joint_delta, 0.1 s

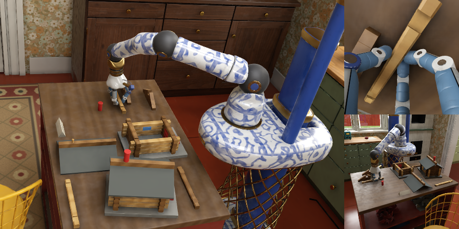R joints 25 75 -41 68 42 57 -69, 431 -415 16, -13 0 -99, 99 2 -13, 13, tips 0 -23 147, 8 7 144, -6 7 145. Torso joints 545. Base. Camera 878 1086 1077, -36 -74 -57, -93 32 17

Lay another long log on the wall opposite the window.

R499496499503498501498487t500507498i497497497m504494497 B500500500
